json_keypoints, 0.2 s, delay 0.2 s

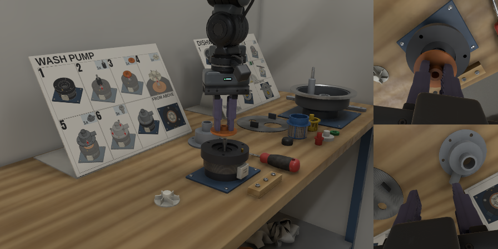R 562 -172 151, 0 0 -100, 39 92 0, 46. L 425 40 124, 0 0 -100, -72 -69 0, 19. Base. Camera -4 689 374, 61 -73 -31, -77 -64 0
{"right": {"points": [561.9, -172.2, 271.1, 549.3, -202.5, 151.1, 574.8, -142.0, 151.1]}, "left": {"points": [425.1, 39.7, 244.2, 411.5, 26.5, 124.1, 439.4, 53.4, 124.2]}, "base": [0.0, 0.0, 0.000]}

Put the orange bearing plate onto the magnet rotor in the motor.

{"right": {"points": [561.5, -172.1, 271.4, 548.9, -202.3, 151.4, 574.4, -141.8, 151.4]}, "left": {"points": [421.4, 39.1, 234.6, 414.3, 32.0, 114.6, 428.7, 46.0, 114.6]}, "base": [-0.1, 0.3, 0.000]}
